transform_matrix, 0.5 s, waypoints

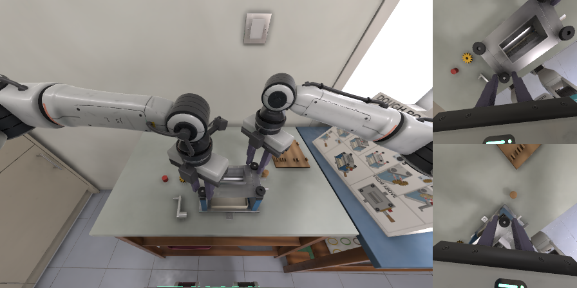R 437 -130 128, 0 0 -100, -79 -62 0, 37. L 346 39 130, 1 -1 -100, -49 -87 1, 37. Base. Head 0 46. Camera 151 0 527, 70 0 -72, 0 -100 0
right matrix: 0.617 -0.787 0.000 0.437 -0.787 -0.617 -0.002 -0.130 0.002 0.001 -1.000 0.128; gripper: 0.037
left matrix: 0.872 -0.489 0.011 0.346 -0.489 -0.872 -0.014 0.039 0.016 0.007 -1.000 0.130; gripper: 0.037
base: 0.000 0.000 0.000
head: -0.001 0.800

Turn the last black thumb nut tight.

right matrix: 0.613 -0.790 0.001 0.437 -0.790 -0.613 -0.002 -0.130 0.002 0.000 -1.000 0.150
left matrix: 0.871 -0.492 0.009 0.346 -0.492 -0.871 -0.017 0.040 0.016 0.010 -1.000 0.153
head: -0.003 0.800
